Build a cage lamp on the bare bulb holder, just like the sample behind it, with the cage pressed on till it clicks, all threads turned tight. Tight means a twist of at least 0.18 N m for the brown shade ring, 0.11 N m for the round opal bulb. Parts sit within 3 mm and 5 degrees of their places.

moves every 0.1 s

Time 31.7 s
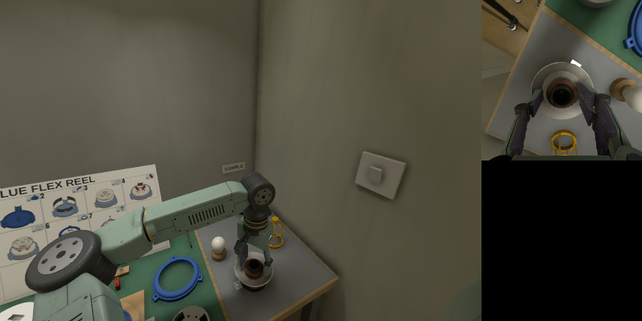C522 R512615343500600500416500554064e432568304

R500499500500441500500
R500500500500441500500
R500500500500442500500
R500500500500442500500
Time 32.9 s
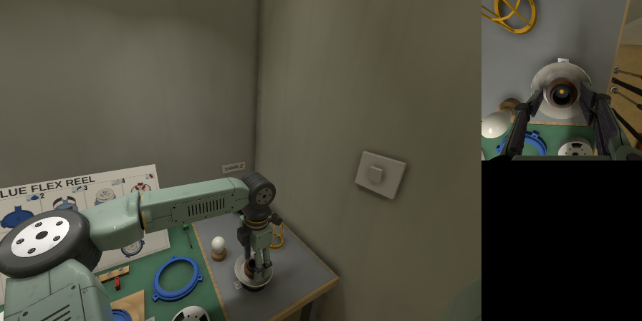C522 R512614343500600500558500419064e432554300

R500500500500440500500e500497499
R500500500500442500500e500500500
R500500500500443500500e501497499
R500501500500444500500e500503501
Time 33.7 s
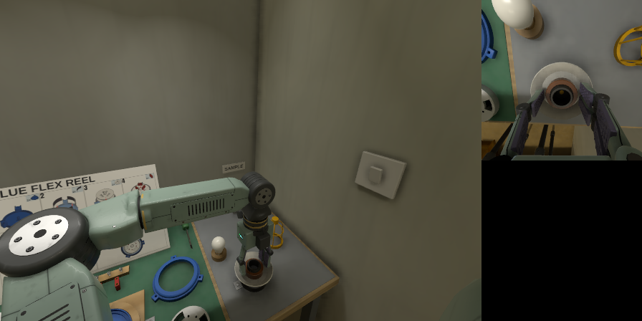C522 R511615343500600500586500550058e432553299

hold
R500500500500500500500
hold
R500500500500503500494
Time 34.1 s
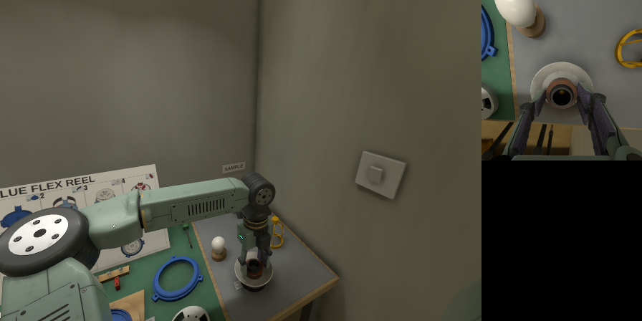C522 R511615343500600500586500551054e433553299

R500500500500516500500
R500500500500531500500
R500500500500544500500
R500500500500554500500
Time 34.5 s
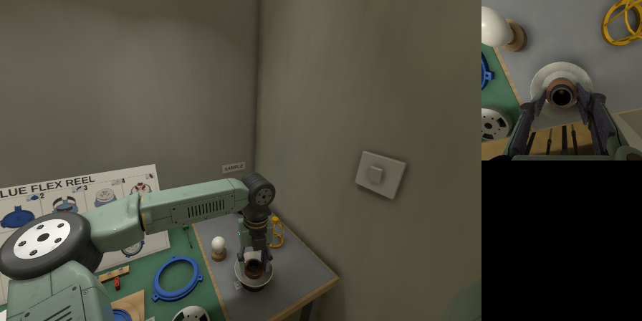C522 R511615343500600500598500520054e432557300

R500500500500557500500
R500501500500560500500e498521506
R500501500500560500500
R500500500500559500500
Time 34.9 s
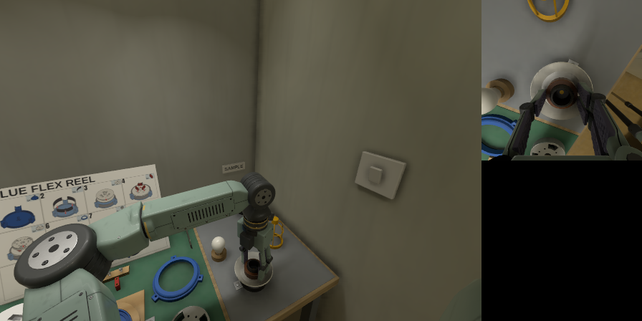C522 R512615343500600500571500429054e431565303

R500501500500557500500
R500501500500558500500e500504501
R500501500500560500500e501498500
R500501500500559500500
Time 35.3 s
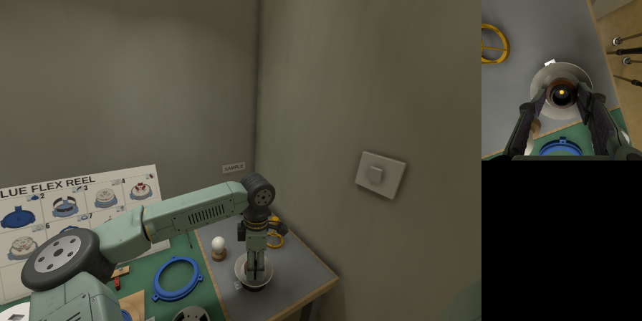C522 R512615343500600500490500400054e431567304

R500500500500559500500e500500500
R500500500500559500500e500497499
R500501500500558500500
R500501500500559500500e500500500
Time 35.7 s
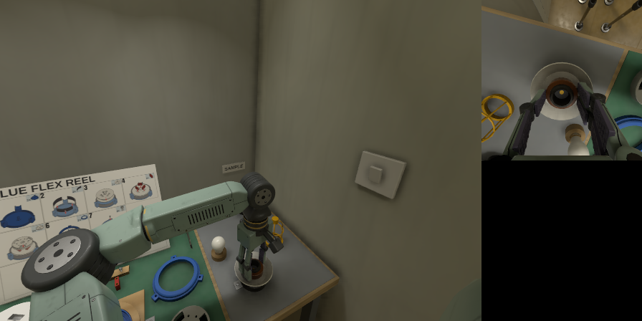C522 R511615343500600500416500445054e431568304

R500500500500558500500e500495499
R500501500500559500500
R500501500500559500500e501502501
R500501500500558500500e500496499
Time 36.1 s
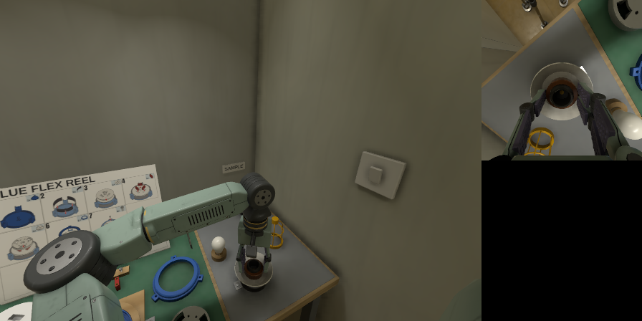C522 R512615343500600500404500529054e431568304

R500501500500551500500
R500501500500539500500
R500500500500521500500
hold
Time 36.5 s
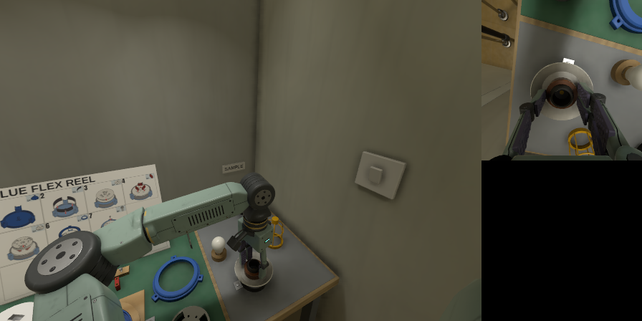C522 R511615343500600500436500577054e431569304

R500500500500501500500
hold
R500500500500500500510
hold
